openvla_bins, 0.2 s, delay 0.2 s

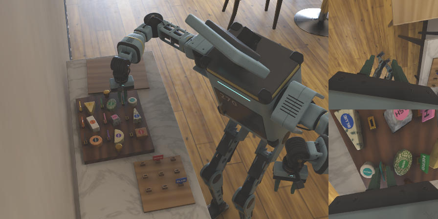R -203 -52 2084, -1 73 68, -97 16 -19, 16. L 437 288 1548, -1 73 68, -99 -12 11, 48. Base. Camera 1441, 1 -73 -68

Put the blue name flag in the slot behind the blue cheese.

142 133 100 128 114 115 37 128 128 128 128 128 128 111 128 128 128
